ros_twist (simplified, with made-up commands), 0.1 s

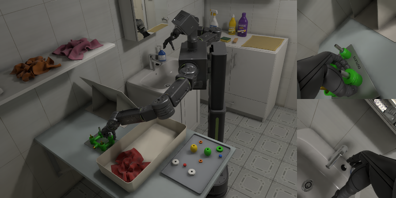R 273 -536 207, 0 0 -100, 90 -43 0, 81, tips 13 -10 103, 18 89 104, 3 90 105, -11 90 102, -24 88 86. L 530 428 52, -2 2 -100, -93 37 3, 41, tips 12 -12 104, 20 -65 105, 5 -66 105, -9 -36 47, -18 -35 43. Base. Camera -5 1449 1038, 21 -81 -55, -98 -18 -11

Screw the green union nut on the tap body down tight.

right_twist: {linear: {x: 0.000, y: 0.000, z: 0.000}, angular: {x: 0.00, y: 0.00, z: 0.00}}
right_gripper: {position: 0.081}
right_thumb: {thumb_x: 0.000, thumb_y: 0.000, thumb_z: 0.000}
right_index: {index_x: 0.000, index_y: 0.000, index_z: 0.000}
right_middle: {middle_x: 0.000, middle_y: 0.000, middle_z: 0.000}
right_ring: {ring_x: 0.000, ring_y: 0.000, ring_z: 0.000}
right_little: {little_x: 0.000, little_y: 0.000, little_z: 0.000}
left_twist: {linear: {x: 0.000, y: 0.000, z: 0.000}, angular: {x: 0.01, y: -0.04, z: 1.63}}
left_gripper: {position: 0.042}
left_thumb: {thumb_x: 0.000, thumb_y: 0.000, thumb_z: 0.000}
left_index: {index_x: 0.000, index_y: 0.000, index_z: 0.000}
left_middle: {middle_x: 0.000, middle_y: 0.000, middle_z: 0.000}
left_ring: {ring_x: 0.000, ring_y: 0.001, ring_z: 0.015}
left_little: {little_x: 0.002, little_y: 0.015, little_z: 0.020}
cmd_vel: {linear: {x: 0.000, y: 0.000}, angular: {z: 0.00}}
